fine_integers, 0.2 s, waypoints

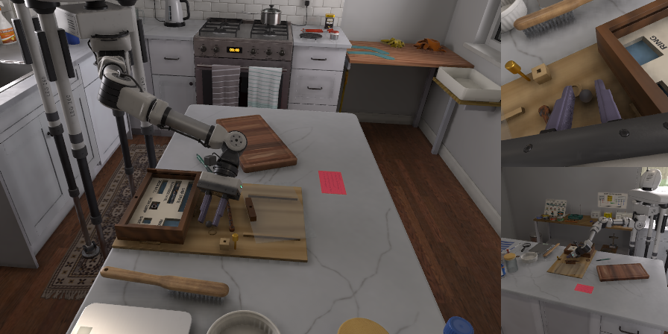R 941 -134 947, 37 -73 -58, -89 -45 0, 29. Base. Camera 1512 -570 1570, -59 60 -54, 70 71 3
94054,-13372,94661,20707,-12743,10725,2910,0,0,0

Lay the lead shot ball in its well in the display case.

94088,-13389,94510,20750,-12826,10723,2910,11,-19,-1
